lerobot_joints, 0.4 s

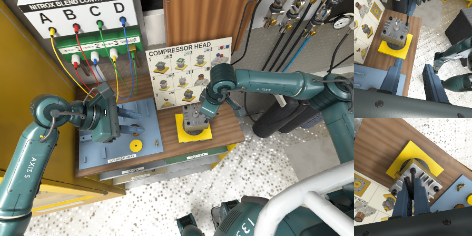R joints 89 18 -82 93 -91 97 -150, 448 -20 206, 1 0 -100, -71 71 -1, 5. L joints 87 70 -68 104 -50 81 -53, 419 220 328, -1 -71 -71, -100 2 -1, 34. Torso joints 482. Base. Camera 190 168 807, 41 -11 -91, -26 -97 0
{"right_j1.pos": 88.8, "right_j2.pos": 17.6, "right_j3.pos": -82.0, "right_j4.pos": 93.3, "right_j5.pos": -91.5, "right_j6.pos": 97.2, "right_j7.pos": -149.7, "right_grip.pos": 5, "left_j1.pos": 86.5, "left_j2.pos": 69.5, "left_j3.pos": -67.8, "left_j4.pos": 104.1, "left_j5.pos": -50.1, "left_j6.pos": 81.3, "left_j7.pos": -53.0, "left_grip.pos": 31, "t1.pos": 482.4, "forward.pos": 0.0, "left.pos": 0.0, "turn_left.pos": 0.0}

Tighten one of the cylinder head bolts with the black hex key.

{"right_j1.pos": 88.5, "right_j2.pos": 17.6, "right_j3.pos": -82.2, "right_j4.pos": 93.3, "right_j5.pos": -91.8, "right_j6.pos": 97.0, "right_j7.pos": -149.4, "right_grip.pos": 0, "left_j1.pos": 86.5, "left_j2.pos": 69.5, "left_j3.pos": -67.8, "left_j4.pos": 104.0, "left_j5.pos": -50.1, "left_j6.pos": 81.3, "left_j7.pos": -53.0, "left_grip.pos": 31, "t1.pos": 482.4, "forward.pos": -0.2, "left.pos": 0.0, "turn_left.pos": 0.0}
